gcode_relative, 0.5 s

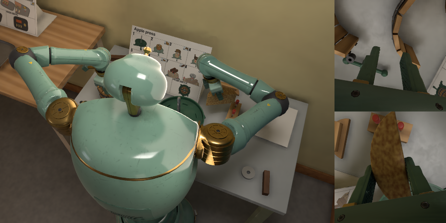R 448 -241 969, 11 -33 -94, -95 -31 0, 44. L 410 271 917, -1 1 -100, 98 -21 -1, 33. Base. Camera -357 -201 2015, 53 13 -84, 21 -98 -2

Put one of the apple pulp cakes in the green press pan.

T1 G91 G1 X-2.3 Y122.8 Z-20.4 A0.0 B-0.4 C-19.2 S41.0
